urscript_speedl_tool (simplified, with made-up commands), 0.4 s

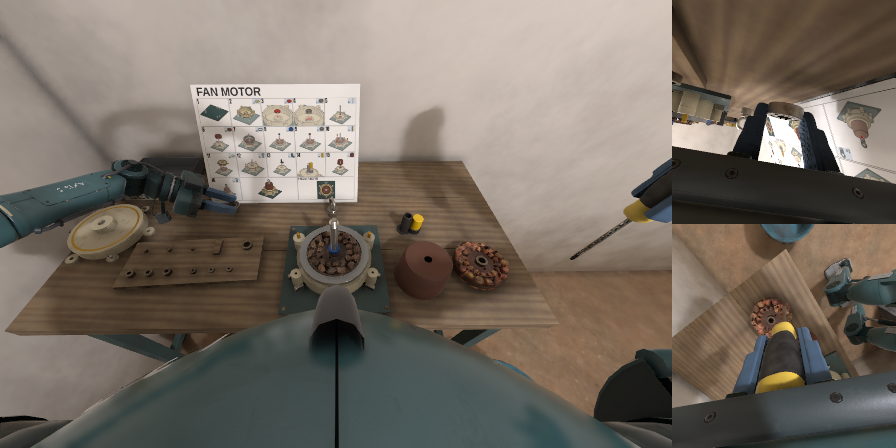R 383 198 203, -3 100 1, -34 0 -94, 29. L -279 449 446, 77 60 22, -27 0 96, 33. Base. Head 0 50. Camera 492, 0 77 64, 100 0 0

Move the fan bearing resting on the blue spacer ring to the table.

right: speedl(in_tool([0.008, -0.003, 0.003, 0.00, 0.00, 0.00]), a=5)
right: rq_move(254)
left: speedl(in_tool([0.052, 0.004, 0.036, 0.01, -0.01, -0.01]), a=5)
left: rq_move(255)
set_base([0.000, 0.000, 0.000])
set_head([0.00, 0.00])
